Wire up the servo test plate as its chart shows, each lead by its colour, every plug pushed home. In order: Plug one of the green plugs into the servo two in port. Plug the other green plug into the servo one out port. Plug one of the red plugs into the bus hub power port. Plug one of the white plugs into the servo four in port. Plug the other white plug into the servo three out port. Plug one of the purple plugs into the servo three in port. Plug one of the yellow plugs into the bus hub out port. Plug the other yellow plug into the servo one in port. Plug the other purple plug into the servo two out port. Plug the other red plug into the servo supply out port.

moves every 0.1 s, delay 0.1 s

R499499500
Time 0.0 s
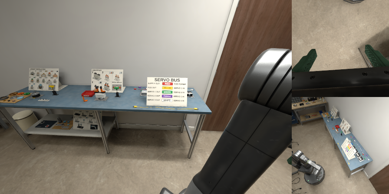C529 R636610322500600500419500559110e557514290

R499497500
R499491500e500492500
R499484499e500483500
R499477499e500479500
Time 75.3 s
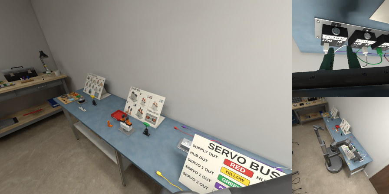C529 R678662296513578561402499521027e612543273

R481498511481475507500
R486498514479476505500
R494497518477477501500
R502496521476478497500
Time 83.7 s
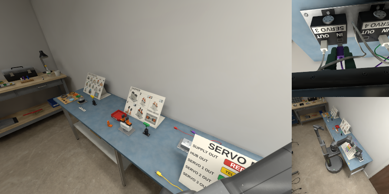C529 R687666311530586542419499559015e610543289

R498504500
R498504500
R498503500
R498503500
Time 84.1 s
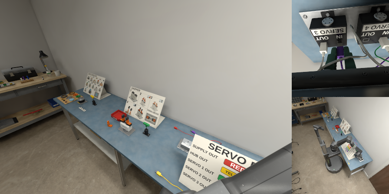C529 R686668311530586542419499559015e611544289

R499503500
R499503500
R499503500
R499503500
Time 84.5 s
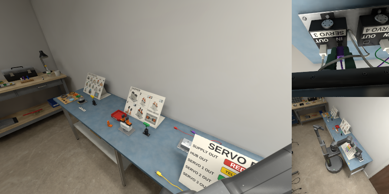C529 R686670311530586542419499559015e612545289

hold
hold
R499506500498500501500
R499510501
R499510501498500501500
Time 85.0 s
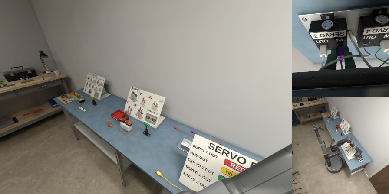C529 R687671311530586541419499559015e612545289

R499511501498500502500
R499508501
hold
hold
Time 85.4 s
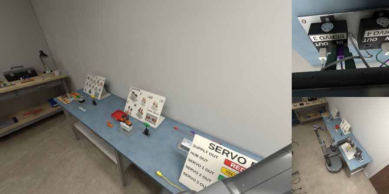C529 R687672311529587540419499559015e614546290

R499503501
R498499500499500501513
R498498500
hold
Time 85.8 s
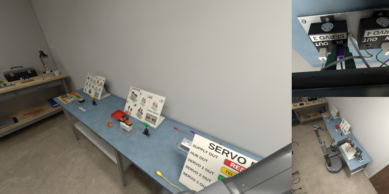C529 R686672311528587540419499559015e613546290

hold
hold
R499499500
hold
hold
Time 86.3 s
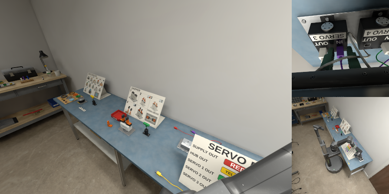C529 R686672311528587540419499559028e613546290

R497494498
R495488495
R494484493
R494483492501501501500
R492481490506507507500
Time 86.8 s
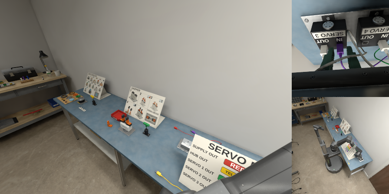C529 R685667309528587540419499559028e609542288

R489478487512513514503
R484478479516519519500
R479479471518524521500
R474480465519527522500
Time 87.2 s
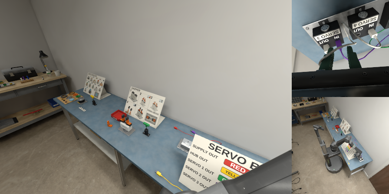C529 R680659303520585549434475571031e606539281

R471480461518529522500
R466480461517530522500
R461480463516530522500
R455483468515529522500
